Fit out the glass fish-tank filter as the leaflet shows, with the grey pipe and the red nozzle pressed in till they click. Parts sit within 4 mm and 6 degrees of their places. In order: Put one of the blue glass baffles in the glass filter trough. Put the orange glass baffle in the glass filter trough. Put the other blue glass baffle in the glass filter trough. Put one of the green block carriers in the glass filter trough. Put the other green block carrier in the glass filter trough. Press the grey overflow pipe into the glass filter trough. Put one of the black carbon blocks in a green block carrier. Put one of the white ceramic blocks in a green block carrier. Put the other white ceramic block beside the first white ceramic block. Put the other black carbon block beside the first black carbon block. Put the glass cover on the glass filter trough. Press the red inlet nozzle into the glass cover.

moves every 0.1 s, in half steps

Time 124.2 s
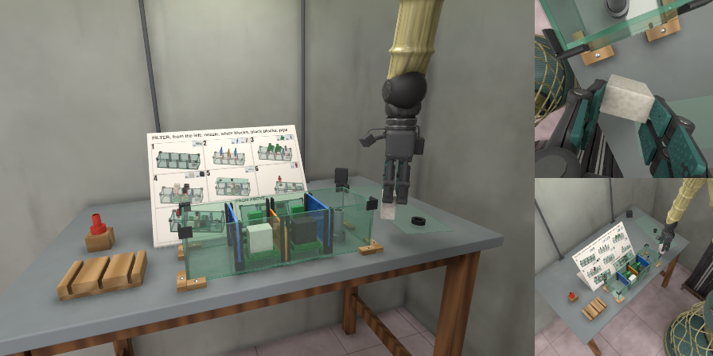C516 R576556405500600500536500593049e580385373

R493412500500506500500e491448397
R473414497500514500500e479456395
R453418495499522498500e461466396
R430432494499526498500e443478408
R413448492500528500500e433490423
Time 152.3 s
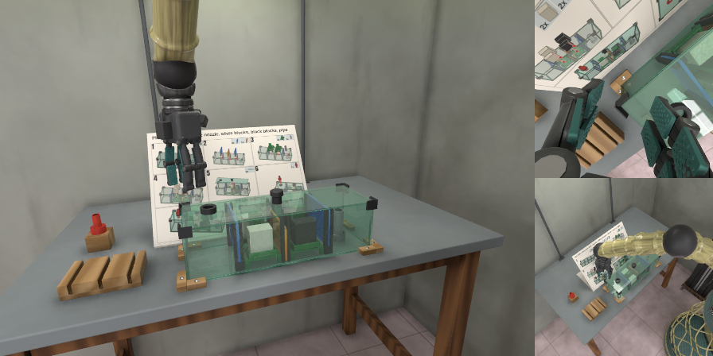C516 R453544401499600499573500432056e498410319

R394516512501482502500
R394518512501482502500
R393520511501482502500
R394520512501480502500
R396522511501480502500e461568525
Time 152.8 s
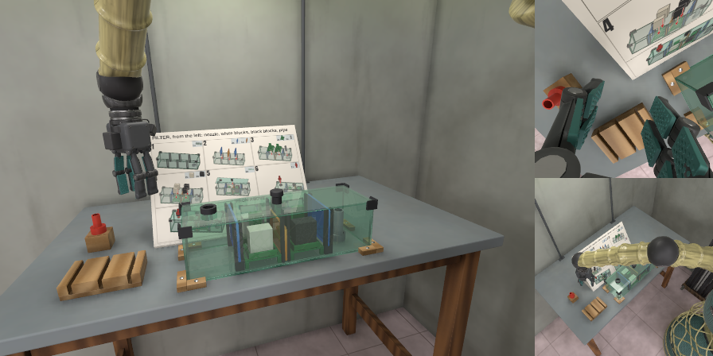C516 R423549404500600499584500446056e487426326

R396524511501480502500
R400526511501478502500
R409526511501478502500
R436526509501480502500
R464520505501484502500
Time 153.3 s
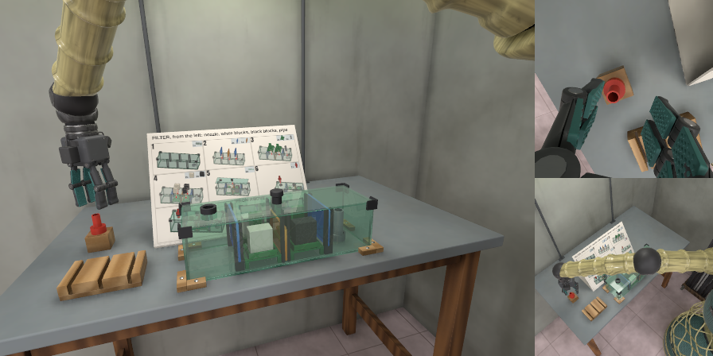C516 R398556407501600500593499464056e478446334

R485510502
hold
R500500500
hold
hold
hold
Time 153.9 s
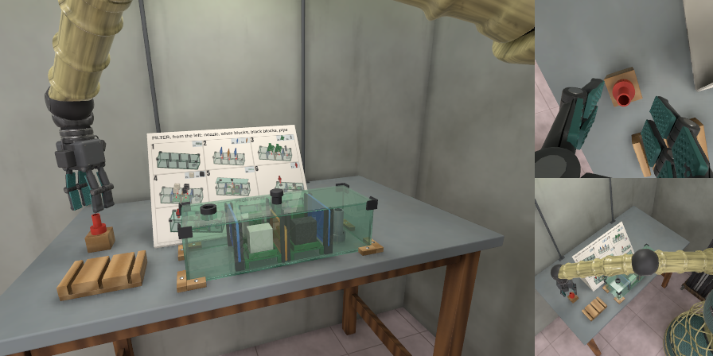C516 R396558407500600500595500467056e478448336

R501514502
R500532504
R499542503500498500500
R498542501
R500534500
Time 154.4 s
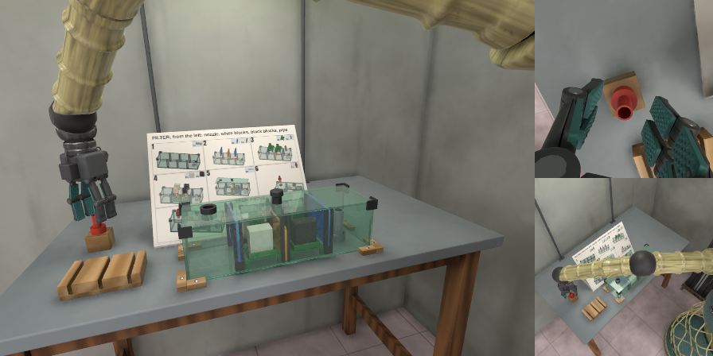C516 R396566408500600500595500468056e476452337

R502526499
R499514498
hold
hold
R502498499500500500460
